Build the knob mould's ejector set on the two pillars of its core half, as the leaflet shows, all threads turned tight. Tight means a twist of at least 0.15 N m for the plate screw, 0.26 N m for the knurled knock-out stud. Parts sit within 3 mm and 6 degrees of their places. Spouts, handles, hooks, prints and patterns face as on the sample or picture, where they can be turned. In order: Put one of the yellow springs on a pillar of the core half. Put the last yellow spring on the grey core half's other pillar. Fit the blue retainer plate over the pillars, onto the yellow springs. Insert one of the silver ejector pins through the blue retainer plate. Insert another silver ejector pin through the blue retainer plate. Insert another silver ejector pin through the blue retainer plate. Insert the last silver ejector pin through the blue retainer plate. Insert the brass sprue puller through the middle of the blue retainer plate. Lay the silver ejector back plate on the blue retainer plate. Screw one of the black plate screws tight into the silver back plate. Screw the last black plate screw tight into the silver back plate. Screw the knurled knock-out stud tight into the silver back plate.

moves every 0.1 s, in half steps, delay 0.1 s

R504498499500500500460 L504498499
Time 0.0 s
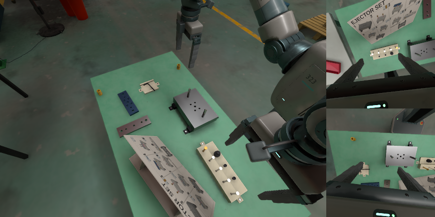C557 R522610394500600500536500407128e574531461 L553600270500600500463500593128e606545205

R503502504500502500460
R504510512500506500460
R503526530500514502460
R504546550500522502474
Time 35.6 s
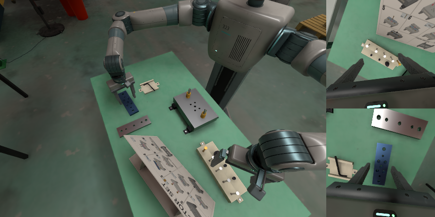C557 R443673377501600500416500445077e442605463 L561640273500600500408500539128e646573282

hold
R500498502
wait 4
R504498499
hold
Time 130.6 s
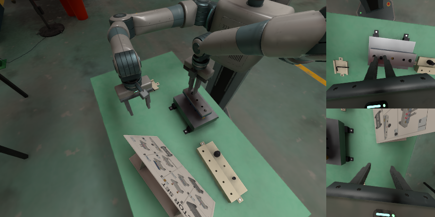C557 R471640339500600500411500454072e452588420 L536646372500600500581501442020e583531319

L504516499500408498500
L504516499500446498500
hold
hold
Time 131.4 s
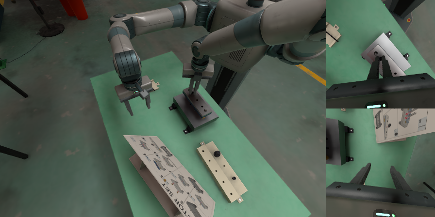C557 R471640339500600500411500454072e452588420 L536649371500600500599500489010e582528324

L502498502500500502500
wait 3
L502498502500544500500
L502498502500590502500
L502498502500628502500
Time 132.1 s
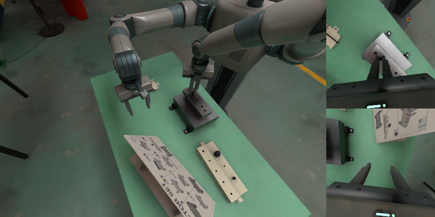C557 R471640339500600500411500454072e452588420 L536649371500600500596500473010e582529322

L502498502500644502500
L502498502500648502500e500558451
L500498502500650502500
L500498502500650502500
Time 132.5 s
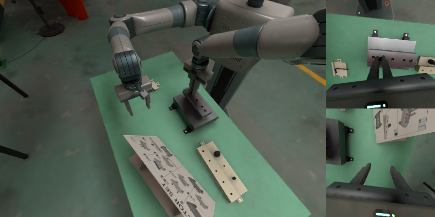C557 R471640339500600500411500454072e452588420 L536649371500600500550500413010e582538315

L501498504500650502500e500554462
L501498504502650502500
L501498504502650500500
L501498504502650500500e501550469
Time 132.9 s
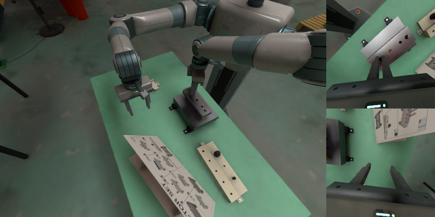C557 R471640339500600500411500454072e452588420 L536649371500600500472500404010e581546310

L501498504502650500500
L501498504502650502500
L501498504502650502500e500544478
L501498504502650500500
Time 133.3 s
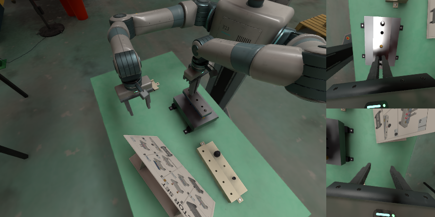C557 R471640339500600500411500454072e452588420 L536649371500600500411500454010e581552306

L503498504502650500500
L503498504502650500500e499544482
L503498504502650500500
L503498504500650500500
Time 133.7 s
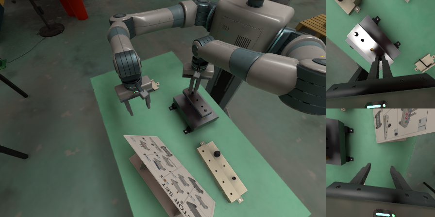C557 R471640339500600500411500454072e452588420 L536649371500600500405500532010e581558304

L503498504500650500500e498538486
L503498504502650500500
L503498504502650500500e500534488
L503498504502650500500
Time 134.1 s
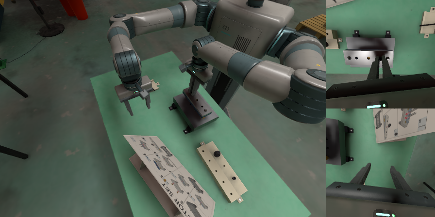C557 R471640339500600500411500454072e452588420 L536649371500600500458500591010e580564302

L503498504500650500500
L503498504500650500500e498534490
L503498504500642500500
L503498504502606500500
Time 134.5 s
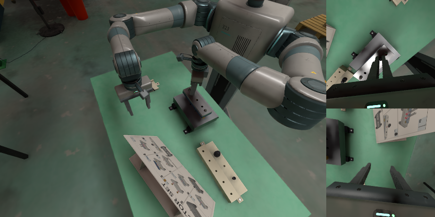C557 R471640339500600500411500454072e452588420 L536649371500600500535500594010e580568301

hold
hold
hold
hold
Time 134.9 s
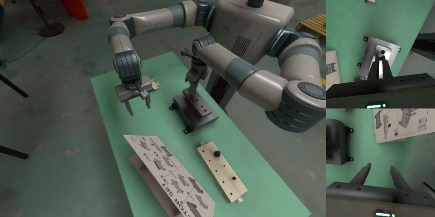C557 R471640339500600500411500454072e452588420 L536649371500600500559500581010e580570301

hold
L503498504500500500510
hold
hold
hold
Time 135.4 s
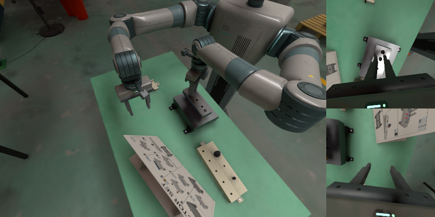C557 R471640339500600500411500454072e452588420 L536649372500600500559500581020e579570301

L502498500500498500500
L502488500500484500500
L502480500500464502500e510480498
L502480500500426502500e512470500
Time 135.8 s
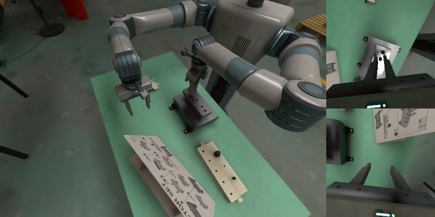C557 R471640339500600500411500454072e452588420 L536648372500600500554500584020e580569301

L504486501500392500500e511466502
L504492501500364500500e507468505
L502496502500352500500e505468507
L500498500500348500500
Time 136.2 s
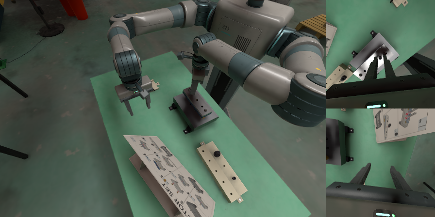C557 R471640339500600500411500454072e452588420 L536646372500600500493500600020e581563302

L502500500500348500500e506466509
L502498502502346500500
L504498501500346500500
L502498502500346500500e506464511
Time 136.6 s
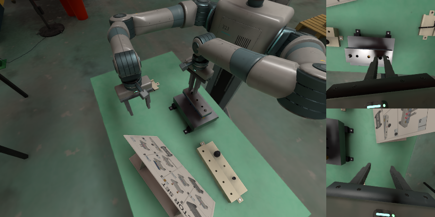C557 R471640339500600500411500454072e452588420 L536646372500600500422500563020e581558304

L502498502500346500500
L502498500500346500500e507458515
L502498502500346500500
L502498502500346500500
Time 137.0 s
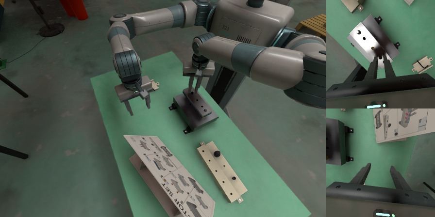C557 R471640339500600500411500454072e452588420 L536646372500600500401500485020e582551306

L502498502500346500500e505458519
L502498500500346500500
L502498500500346500500e506452525
L502498500500346500500
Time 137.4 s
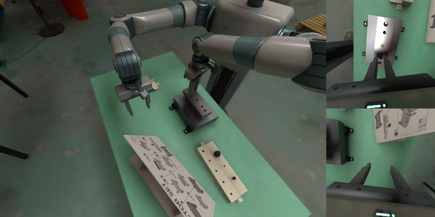C557 R471640339500600500411500454072e452588420 L536646372500600500444500417020e582544310

L502498502500346500500
L502498502500346500500e502448536
L502498502500346500500
L502498500500346500500
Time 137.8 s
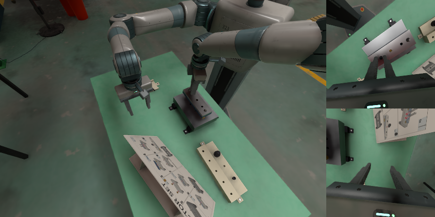C557 R471640339500600500411500454072e452588420 L536646372500600500523500403020e583536316

L502498500500348500500
L502498500500348500500e501442555
L502500500500352500500
L502508502498376500500
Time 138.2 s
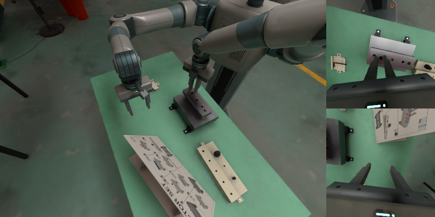C557 R471640339500600500411500454072e452588420 L536646372500600501587500450020e583526324

L502518502500408500500
L502518502500446500500
hold
L504504499500490500500
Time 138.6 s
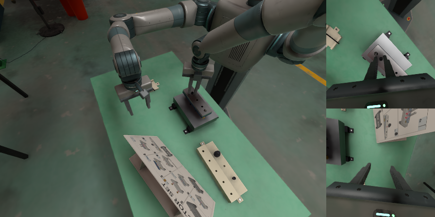C557 R471640339500600500411500454072e452588420 L535649372500600500599500488020e581523330

L504500499500498500480
hold
hold
hold
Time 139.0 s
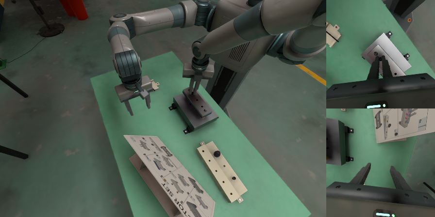C557 R471640339500600500411500454072e452588420 L536649372500600500599500489010e581523330

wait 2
L502498502500544500500
L502498502500588500500
L502498502500628500500
L502498502500642500500
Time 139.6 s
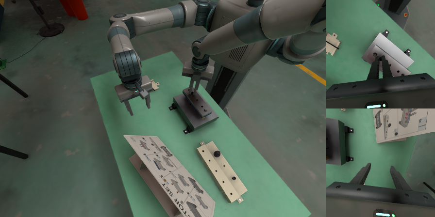C557 R471640339500600500411500454072e452588420 L536649372500600500590500456010e581527325

L500498502500648502500e502562439
L500498502500650502500
L500498502502650502500
L500498502502650502500e502558453
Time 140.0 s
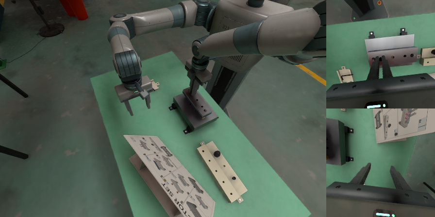C557 R471640339500600500411500454072e452588420 L536649371500600499531499405010e581536317

L500498502502650500500
L501498504502650502500
L501498504502650502500e500554465
L501498504502650502500
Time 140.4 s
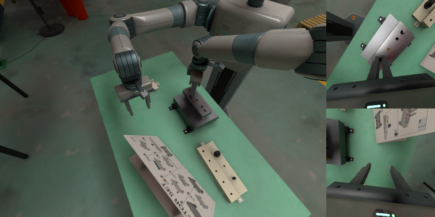C557 R471640339500600500411500454072e452588420 L536649371500600499453500411010e581544311

L501498504502650500500
L501498506502650500500e497550472
L501498506502650500500
L501498506502650500500
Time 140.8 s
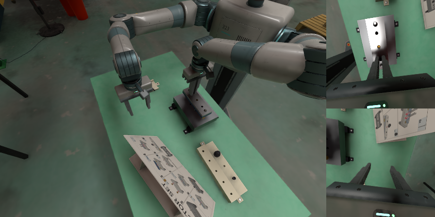C557 R471640339500600500411500454072e452588420 L536649371500600499404500472010e581550307

L501498506502652500500e500544478
L501498506502652500500
L503498506502652500500
L503498506502650500500e501540482
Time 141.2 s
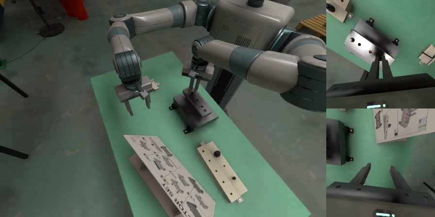C557 R471640339500600500411500454072e452588420 L536649371500600499414500550010e581557305

L503498506502650500500
L503498506502650500500
L503498506502650500500e500538486
L503498504502650500500
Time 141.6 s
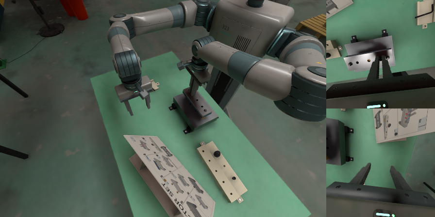C557 R471640339500600500411500454072e452588420 L535649371500600500476500597010e580562303

L505498503500650500500
L505498503500644500500e498532490
L505498503500606500500
L504498501500562500500
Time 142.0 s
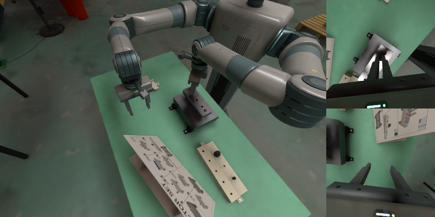C557 R471640339500600500411500454072e452588420 L536649371500600500549500587010e580567301

hold
L502498502
hold
hold
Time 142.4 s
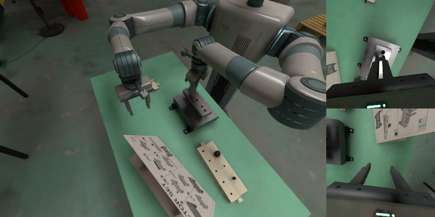C557 R471640339500600500411500454072e452588420 L536649371500600500559500581010e580567301

L502498502500500500510
L502496502502498500500
L502486502500484500500
L502478500500464500500
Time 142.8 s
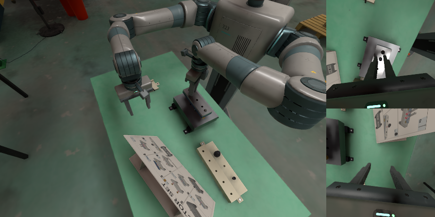C557 R471640339500600500411500454072e452588420 L536649372500600500558500582020e580567301

L502478500500426500500e511470502
L504484501500392500500
L502492502500366500500
L502496502500354500500e506468509
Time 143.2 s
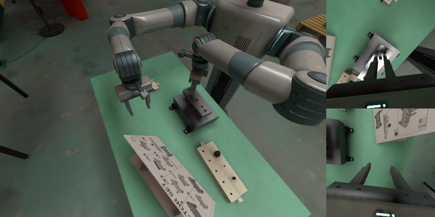C557 R471640339500600500411500454072e452588420 L536646372500600500513500599020e581562302

L502498502500348500500
L502498500500346500500e506462511
L502498500500346500500
L502498500500346500500e506460513
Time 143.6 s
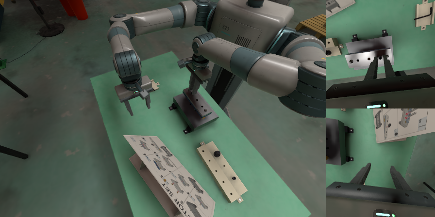C557 R471640339500600500411500454072e452588420 L536646371500600500437500578020e581556304

L502498502500346500500
L502498502500346500500
L502498502500346500500e505458519
L502498500500346500500
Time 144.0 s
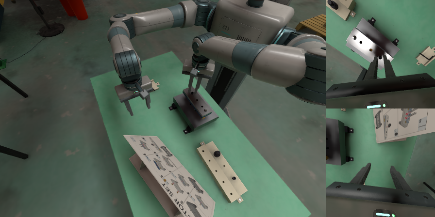C557 R471640339500600500411500454072e452588420 L536646372500600500400500506020e582550307

L502498502500346500500
L502498502500346500500e504454526
L502498502500346500500
L502498500500346500500
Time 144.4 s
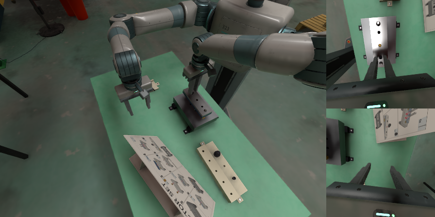C557 R471640339500600500411500454072e452588420 L536646372500600500428500431020e582542311

L502498500500346500500e504448534
L502498500500346500500
L502498502500346500500
L502498502500346500500e500444551
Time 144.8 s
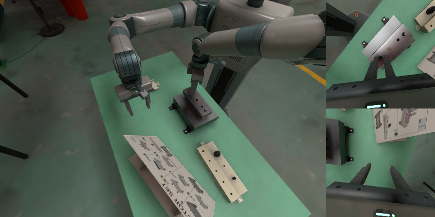C557 R471640339500600500411500454072e452588420 L536646371500600500502500400020e583534317

L502498502500346500500
L502498500498346500500
L502498500498348500500
L502500500500352500500
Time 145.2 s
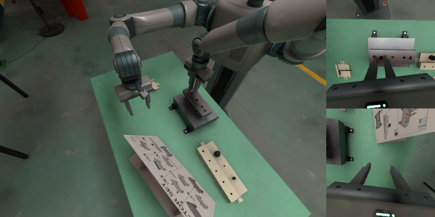C557 R471640339500600500411500454072e452588420 L536646372500600500575500434020e583524327

L502510500500376500500
L504520499500408500500
L504520499500446500500
hold
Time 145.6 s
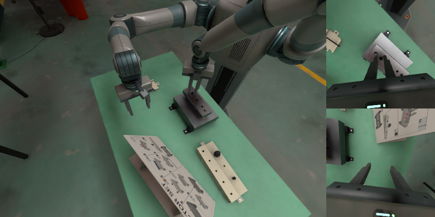C557 R471640339500600500411500454072e452588420 L536648372500600500599500485020e581519336

hold
L504500501500498500480
hold
hold
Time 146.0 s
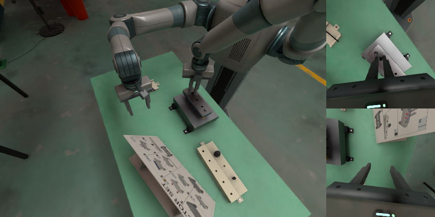C557 R471640339500600500411500454072e452588420 L536649371500600500599500489010e581518337

hold
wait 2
L502498502500542500500
L502498502500586500500
L502498502500622500500e501552431
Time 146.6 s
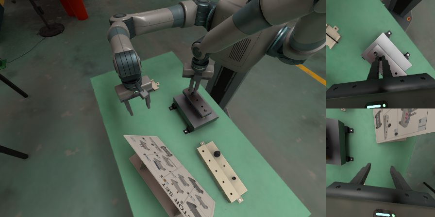C557 R471640339500600500411500454072e452588420 L536649371500600500596500474010e581520334

L502498502500636500500
L502498502502640500500
L500498502502642500500
L500498502502644500500e504564437
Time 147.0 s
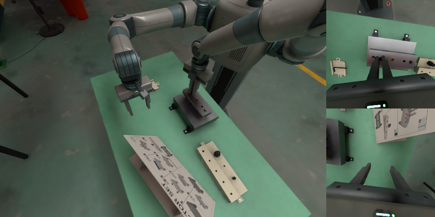C557 R471640339500600500411500454072e452588420 L536649371500600499554499416010e581528324

L500498502502644502500
L500498502502644502500
L500498502502642502500e502558451
L500498502502642502500
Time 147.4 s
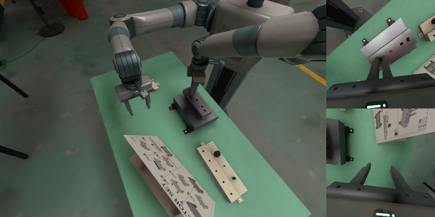C557 R471640339500600500411500454072e452588420 L536649371500600499480499402010e581537316

L501498504502642502500e501552459
L501498504502644500500
L501498504502644500500e500552465
L501498504502644500500
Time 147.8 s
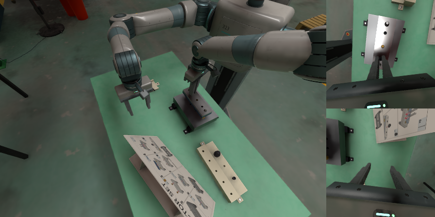C557 R471640339500600500411500454072e452588420 L536649371500600499417500443010e581544311

L501498504502644500500e501548471
L503498504502644500500
L503498504502644500500e500544476
L503498504502642500500
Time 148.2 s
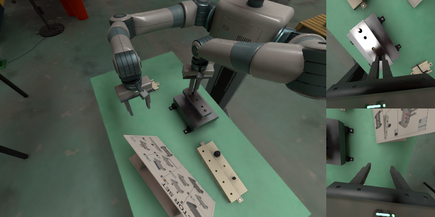C557 R471640339500600500411500454072e452588420 L536649371500600499401500517010e581551307

L503498504502642500500e499542480
L503498504502642500500
L503498504502644500500e501540482
L503498504502644500500
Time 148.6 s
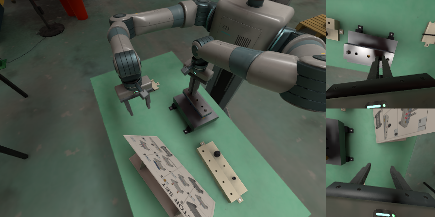C557 R471640339500600500411500454072e452588420 L536649371500600500440500580010e581557305

L503498504502642500500
L503498504502632500500e500536486
L503498504502618500500
L502498502500598502500
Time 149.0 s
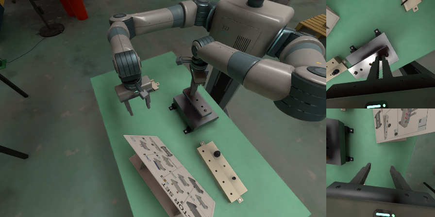C557 R471640339500600500411500454072e452588420 L536649371500600500509500600010e580562303

L502498502500578502500
L502498502500558502500
L502498502500544500500e501510496
L502498502500528500500
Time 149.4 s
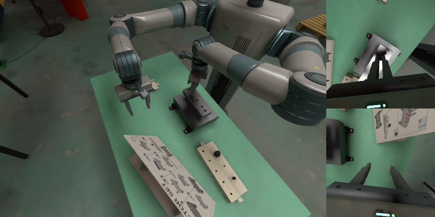C557 R471640339500600500411500454072e452588420 L536649371500600500544500590010e580565302

hold
L502498502500508500500
hold
hold
